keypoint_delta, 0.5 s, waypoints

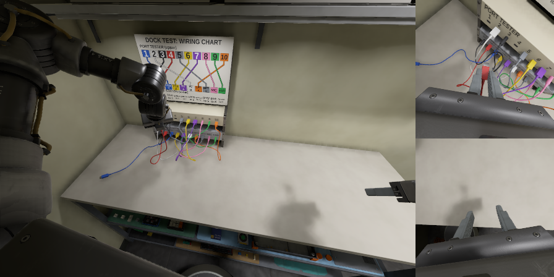R 504 406 207, -2 90 43, 100 -1 6, 50. L -212 416 519, -19 84 51, 94 1 34, 15. Base. Camera 651, 0 68 73, 100 0 0

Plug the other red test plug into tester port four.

R499500501501500499501500499 L493528559552498495578499524 B500500500
